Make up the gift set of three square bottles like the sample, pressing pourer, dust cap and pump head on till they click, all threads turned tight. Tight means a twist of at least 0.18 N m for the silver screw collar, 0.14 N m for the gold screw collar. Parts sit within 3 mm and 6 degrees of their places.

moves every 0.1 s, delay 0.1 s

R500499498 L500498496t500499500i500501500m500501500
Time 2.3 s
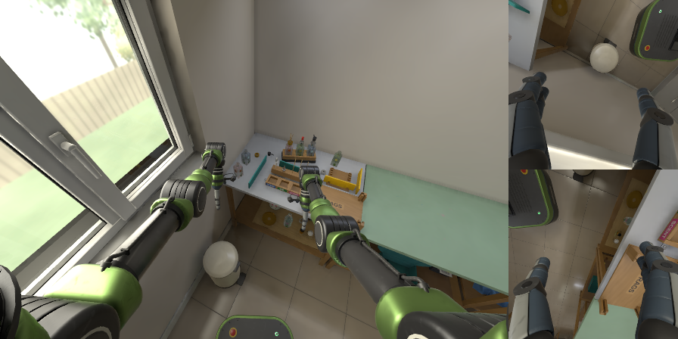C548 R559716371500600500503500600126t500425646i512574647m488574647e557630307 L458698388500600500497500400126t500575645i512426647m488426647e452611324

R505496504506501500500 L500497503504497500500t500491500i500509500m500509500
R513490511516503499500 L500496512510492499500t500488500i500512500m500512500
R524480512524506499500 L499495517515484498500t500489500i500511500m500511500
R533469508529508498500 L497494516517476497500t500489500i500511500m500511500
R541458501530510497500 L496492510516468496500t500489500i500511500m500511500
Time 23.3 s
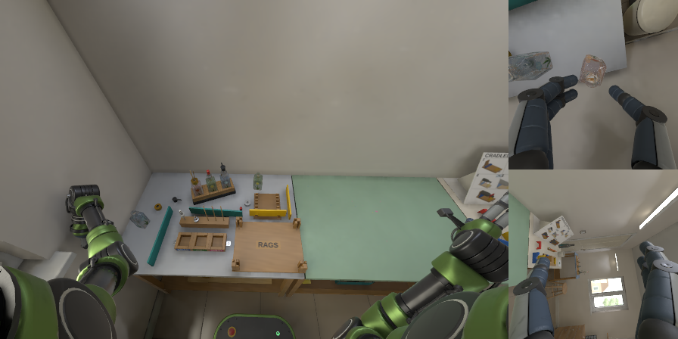C548 R659612317580496559497400498126t500425646i512574647m488574647e563656247 L340700334500600500463500407045t500532645i512470646m488470646e405636288

L502520498501500501500
L502520499
L501518499
L501516499500500500500
L500511499
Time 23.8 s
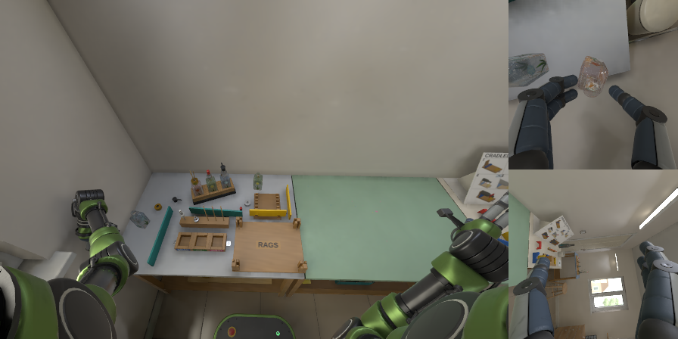C548 R659612317580496559497400498126t500425646i512574647m488574647e563656247 L341707334500600500463500407045t500532645i512470646m488470646e406636288

hold
hold
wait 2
Lt500496500i500504500m500504500
Lt500495500i500505500m500505500
Lt500495500i500505500
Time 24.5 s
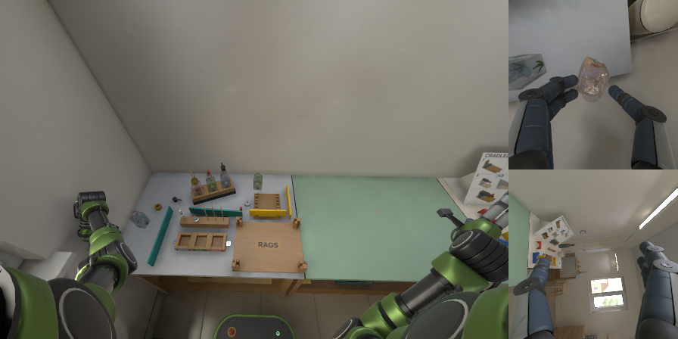C548 R659612317580496559497400498126t500425646i512574647m488574647e563656247 L340710334500600500463500407042t500530645i512471646m488471646e405635288

Lt500495500i500505500m500505500
Lt500495500i500505500m500505500
Lt500495500i500505500m500505500
Lt500495500i500505500m500505500
Lt500495500i500505500m500505500
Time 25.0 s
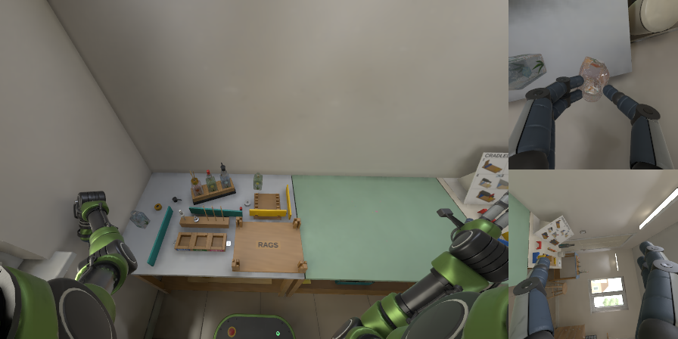C548 R659612317580496559497400498126t500425646i512574647m488574647e563656247 L341710334500600500463500407026t500522645i512479646m488479646e405635288

Lt500495500i500505500m500505500
Lt500495500i500505500m500505500
Lt500498499i500501499m500502499
Lt500493497i500504498m500504498
Lt500489495i500507497m500507497
hold
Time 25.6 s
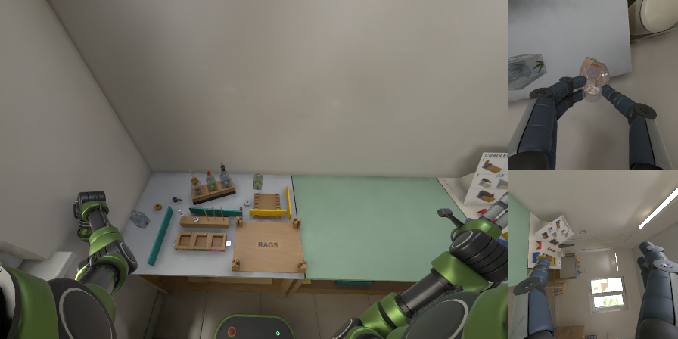C548 R659612317580496559497400498126t500425646i512574647m488574647e563656247 L340710334500600500463500407019t500518645i512482646m488482646e405635288

L501497499m500509497
L503484499t500491497i500508498
L505469499500499500500
L510456501501498501500
L514450504503498503500
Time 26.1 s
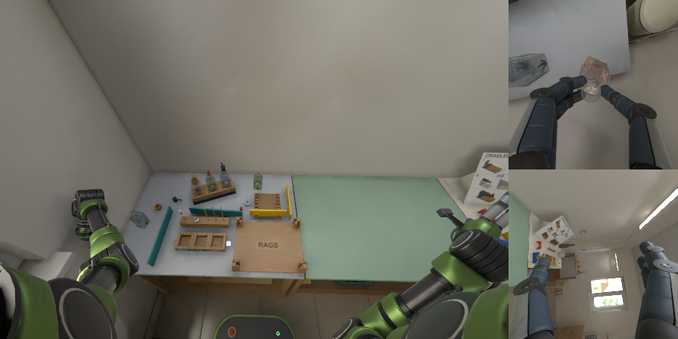C548 R659612317580496559497400498126t500425646i512574647m488574647e563656247 L341705334500600500463500407018t500517645i512482647m488482646e406636287

L516446514507499508500
L515443525512501513500
L517441534516503517500
L520441539519502518500
L526442541521501518500
